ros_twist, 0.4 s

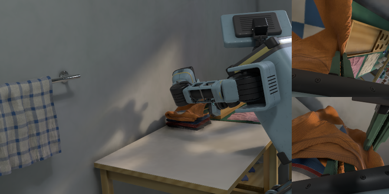R 553 -111 834, 92 13 -37, 38 -53 76, 14. L 585 -141 889, 9 -55 -83, 12 -82 56, 4. Base. Camera -501 1437 1280, 68 -71 -18, -73 -68 -7

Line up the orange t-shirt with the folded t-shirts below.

right_twist: {linear: {x: -0.024, y: -0.003, z: 0.008}, angular: {x: 0.00, y: 0.00, z: 0.00}}
right_gripper: {position: 0.014}
left_twist: {linear: {x: 0.000, y: 0.000, z: 0.000}, angular: {x: 0.00, y: 0.00, z: 0.00}}
left_gripper: {position: 0.004}
cmd_vel: {linear: {x: 0.000, y: 0.000}, angular: {z: 0.000}}
